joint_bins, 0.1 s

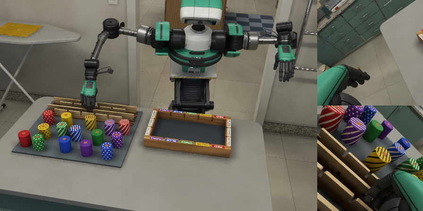R joints 85 112 -88 105 96 -39 -6, 405 -561 52, -1 -1 -100, 100 -5 -1, 20, tips 15 29 124, 21 64 125, 4 64 125, -12 64 122, -27 67 110. L joints 110 90 -64 119 89 -88 29, 442 363 293, 0 0 -100, -100 0 0, 96, tips 15 12 123, 21 -106 124, 4 -106 125, -13 -107 122, -28 -104 102. Torso joints 189. Base. Camera 1906 -221 1057, -83 0 -55, -1 100 2

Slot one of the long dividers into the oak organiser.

128 128 127 128 128 129 128 45 128 131 128 128 125 128 128 126 128 128 125 128 128 126 128 128 128 128 128 128 128 128 255 128 128 128 128 128 128 128 128 128 128 128 128 128 128 128 128 128 128 128
